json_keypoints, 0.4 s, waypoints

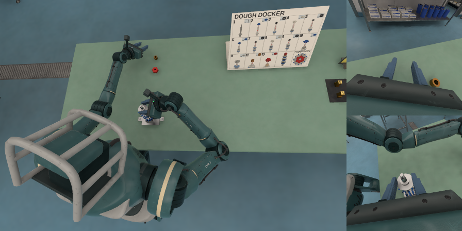R 342 29 186, -10 79 -61, 99 13 0, 38. L 760 217 43, 82 -20 -54, -25 -97 -2, 39. Base. Camera 101 -316 1074, 26 21 -94, 29 -95 -13
{"right": {"points": [353.9, -65.8, 259.3, 313.3, 24.9, 186.1, 371.0, 32.2, 186.2]}, "left": {"points": [661.4, 241.1, 107.9, 752.1, 188.3, 42.6, 767.1, 245.5, 44.0]}, "base": [0.0, 0.0, 0.000]}

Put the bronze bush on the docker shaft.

{"right": {"points": [377.3, -91.8, 277.9, 346.4, 3.2, 205.4, 404.5, 4.5, 205.6]}, "left": {"points": [643.0, 215.9, 109.0, 721.4, 147.2, 42.7, 747.1, 200.5, 44.3]}, "base": [0.1, -0.2, 0.000]}
